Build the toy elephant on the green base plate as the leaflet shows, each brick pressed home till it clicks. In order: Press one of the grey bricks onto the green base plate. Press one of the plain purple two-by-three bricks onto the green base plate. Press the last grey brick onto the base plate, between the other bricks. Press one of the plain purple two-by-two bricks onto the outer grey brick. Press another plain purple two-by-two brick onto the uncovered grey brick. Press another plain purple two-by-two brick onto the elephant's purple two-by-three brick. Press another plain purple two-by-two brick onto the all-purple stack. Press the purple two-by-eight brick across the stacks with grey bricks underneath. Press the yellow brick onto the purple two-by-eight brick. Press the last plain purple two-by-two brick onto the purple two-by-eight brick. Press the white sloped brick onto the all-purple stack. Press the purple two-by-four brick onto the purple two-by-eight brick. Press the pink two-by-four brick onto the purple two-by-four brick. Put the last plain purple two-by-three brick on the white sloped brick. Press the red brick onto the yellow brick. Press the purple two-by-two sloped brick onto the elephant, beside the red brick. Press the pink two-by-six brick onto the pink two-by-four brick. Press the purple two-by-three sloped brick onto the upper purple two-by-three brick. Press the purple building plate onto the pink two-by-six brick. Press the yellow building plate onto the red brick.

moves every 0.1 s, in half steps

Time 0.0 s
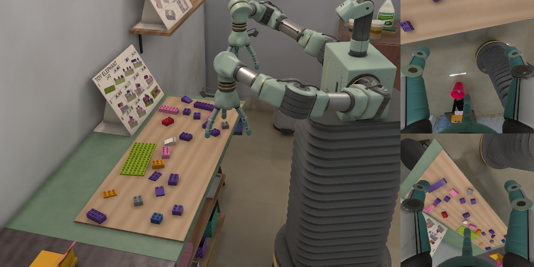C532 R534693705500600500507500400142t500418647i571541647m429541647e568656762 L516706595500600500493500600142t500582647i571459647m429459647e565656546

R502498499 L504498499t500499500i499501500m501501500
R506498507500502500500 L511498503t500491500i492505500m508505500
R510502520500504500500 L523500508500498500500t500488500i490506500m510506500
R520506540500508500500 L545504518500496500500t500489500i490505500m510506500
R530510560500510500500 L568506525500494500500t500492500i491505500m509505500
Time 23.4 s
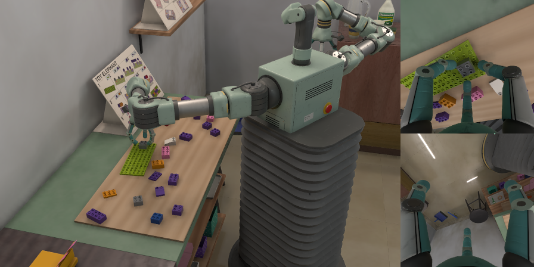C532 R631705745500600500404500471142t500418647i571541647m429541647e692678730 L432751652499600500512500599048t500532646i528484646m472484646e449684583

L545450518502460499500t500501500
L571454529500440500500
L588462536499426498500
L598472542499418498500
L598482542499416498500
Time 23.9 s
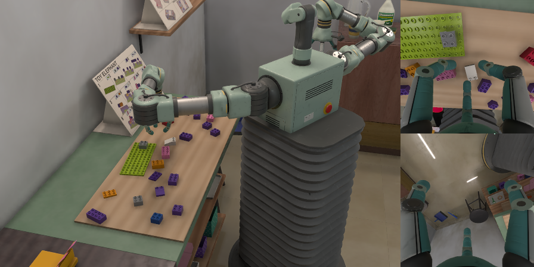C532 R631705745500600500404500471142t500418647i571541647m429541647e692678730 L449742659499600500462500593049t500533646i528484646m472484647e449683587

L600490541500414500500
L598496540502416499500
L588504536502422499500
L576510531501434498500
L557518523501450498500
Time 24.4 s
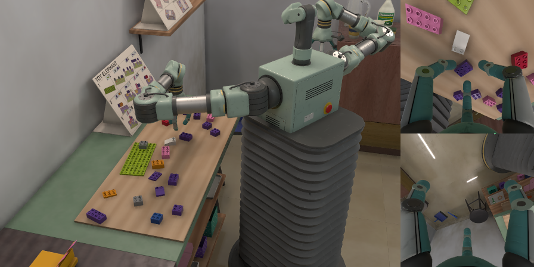C532 R631705745500600500404500471142t500418647i571541647m429541647e692678730 L469743668500600500417500556049t500533646i528484646m472484647e448687599

L538524514501466498500
L518524505
L509520502
hold
L499504498500500500500
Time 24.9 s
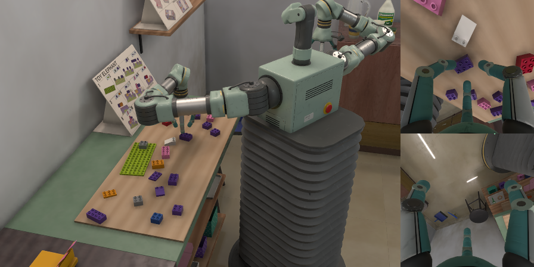C532 R631705745500600500404500471142t500418647i571541647m429541647e692678730 L472748669500600500412500547049t500533646i528484646m472484647e448691603

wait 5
L499498496
hold
hold
hold
L501516498
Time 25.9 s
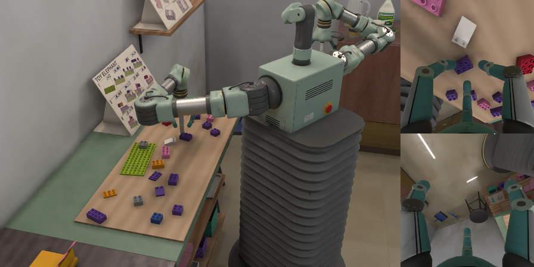C532 R631705745500600500404500471142t500418647i571541647m429541647e692678730 L472748669500600500412500547049t500533646i528484646m472484647e448691603

L504532499
L504542499500502500500
L502538499
L499526498
L499512498
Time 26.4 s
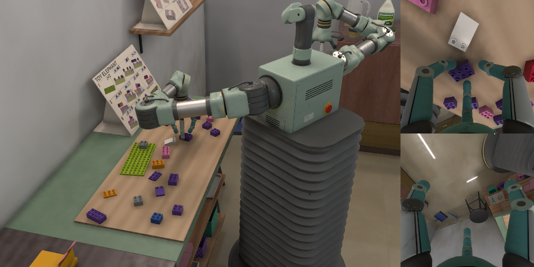C532 R631705745500600500404500471142t500418647i571541647m429541647e692678730 L472756669500600500412500548049t500533646i528484646m472484647e448696603

hold
L501500498
Lt500497500i497502500m503502500
Lt500489500i490506500m510506500
Lt500489500i490506500m510506500
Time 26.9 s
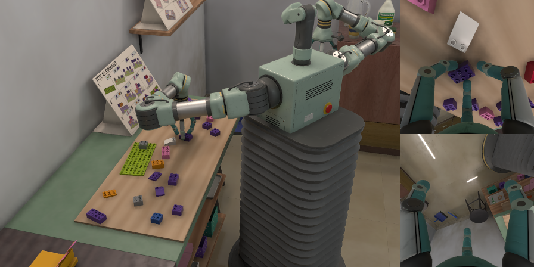C532 R631705745500600500404500471142t500418647i571541647m429541647e692678730 L472756669500600500412500548038t500526646i523487647m477486647e448696603

Lt500489500i489506500m510506500
Lt500501500i498501499m502501499
Lt500499498i492503495m508504495
Lt500494495i485507491m515507491
Lt500489494i481509490m519509490
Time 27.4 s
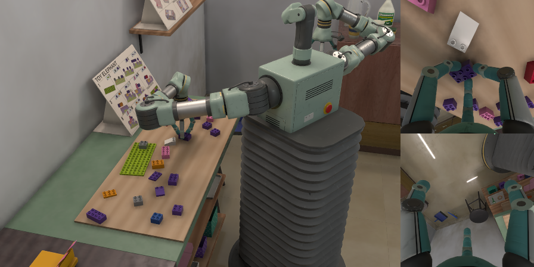C532 R631705745500600500404500471142t500418647i571541647m429541647e692678730 L472756669500600500412500548028t500520644i521491645m479491645e448696603

Lt500491496
Lt500493497
hold
Li482506492
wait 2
L499484496t500486493i474511485m526511485
L498468494500502500500t500482491i469514480m531514480
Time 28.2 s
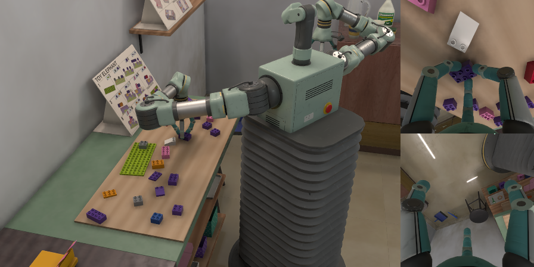C532 R631705745500600500404500471142t500418647i571541647m429541647e692678730 L472756669500600500412500548027t500519644i521491645m479491645e448696603

L485448479500510500500t500482490i468514479
L471442461500522500500m531514480
L449446434499538498500
L435456415498550499500t500483491
L423470402498558499500
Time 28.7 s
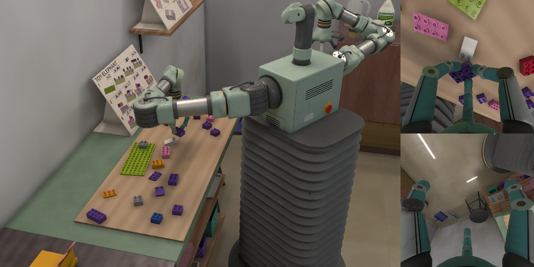C532 R631705745500600500404500471142t500418647i571541647m429541647e692678730 L464745660501600500423501564026t500518643i521491645m479491645e448687591

L420480399498560499500
L420490399498562499500
L420496399498562499500
L420500399498564499500
L421504398498562499500
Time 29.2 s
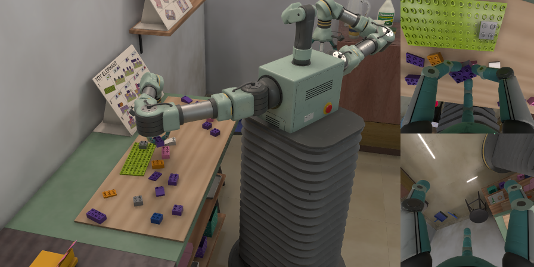C532 R631705745500600500404500471142t500418647i571541647m429541647e692678730 L446743637502600497461503592026t500518643i521491645m479491645e454683569

L421510398496562501500
L422516400496562501500t500484491i468513479m532514479
L429520411496556501500
L442524424498548501500
L459526446498534501500
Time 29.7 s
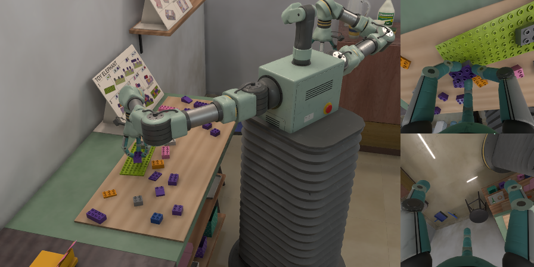C532 R631705745500600500404500471142t500418647i571541647m429541647e692678730 L431746618501600495501505600026t500518643i520491645m479491645e460683556

L472526462499524502500
L486524481
L495518491
hold
L504502499
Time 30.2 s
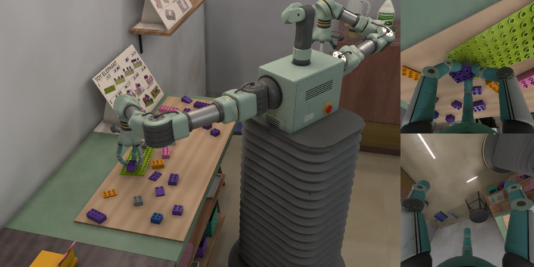C532 R631705745500600500404500471142t500418647i571541647m429541647e692678731 L426752611499600494515506599026t500518643i520491645m479491645e461684554

Lt500484492i467512479m533513479
hold
hold
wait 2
L502496501
hold
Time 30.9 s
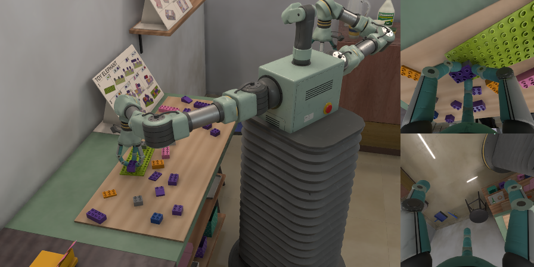C532 R631705745500600500404500471142t500418647i571541647m429541647e692678731 L426752611499600494514506599026t500518643i520491645m479491645e461684554

hold
hold
L502502501498502499500
L501506502496504499500
L501510502494504500500t500485492i467512478m534512478
L501508502
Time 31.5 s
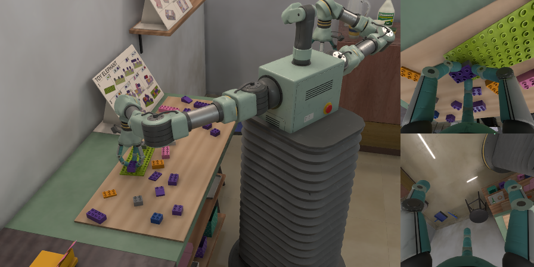C532 R631705745500600500404500471142t500418647i571541647m429541647e692678731 L426753612499600492516508598026t500518643i520491645m479491645e460684555

L500506500
L499502496
L503500495
L505498496
L504502501
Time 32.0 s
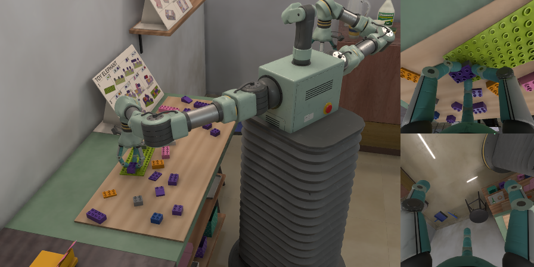C532 R631705745500600500404500471142t500418647i571541647m429541647e692678730 L426755612499600491516509598026t500518643i520491645m480491645e460684556

L501506502
L500514500
L500522500
L499524498
L499520498t500487493i467512479m533512479
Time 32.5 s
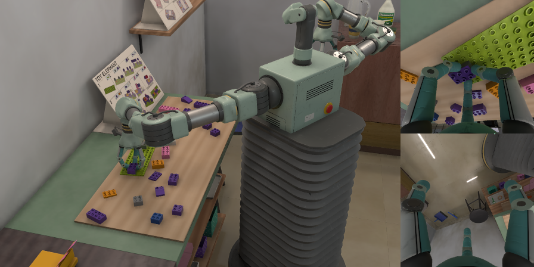C532 R631705745500600500404500471142t500418647i571541647m429541647e692678731 L426756612499600491516509598025t500516642i520490644m480490645e459684556

L499520498t500484492i470516481m530516481
hold
hold
L499508498t500488494i476512487m524512487
L499498498t500496498i491505497m509505497
L499498498t500501500i500499500m500500501
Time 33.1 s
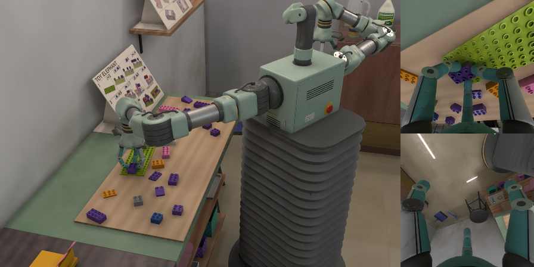C532 R631705745500600500404500471142t500418647i571541647m429541647e691678731 L426756612499600491516509598025t500516642i520490644m479490644e459685557

L499498498t500502500i501499500m499499500
Lt500503500i502499500m499499500
Lt500502500
hold
L501496498t500504500i503498500m498498499
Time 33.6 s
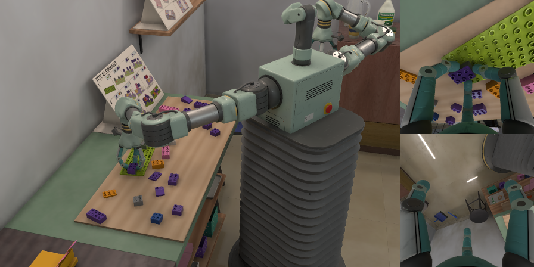C532 R631705745500600500404500472142t500418647i571541647m429541647e692678731 L426756612499600491516509598032t500520643i523488645m476488645e459684556

L501482498t500508502i505497501m495496500
L502466491t500510503i505496501m494494501
L509450466502492499500t500508503m497496501
L515446433504484499500t500506502i502498501m499498501
L523448395506476500500m500500501
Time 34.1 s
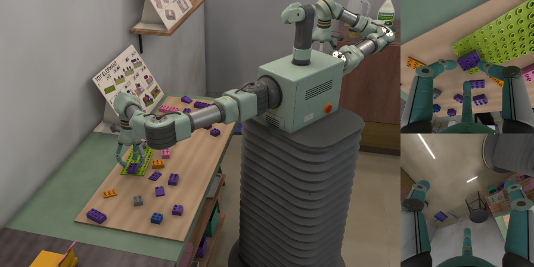C532 R631705745500600500404500471142t500418647i571541647m429541647e692678731 L427748605500600493510507599048t500531646i528484646m472483646e463683551

Re501498502 L527456369508470500500e582496398
L531468353508466500500e596502396
L532480350508464500500e602508402
L530496364506466500500e593506422
L526506384504472501500e584504437
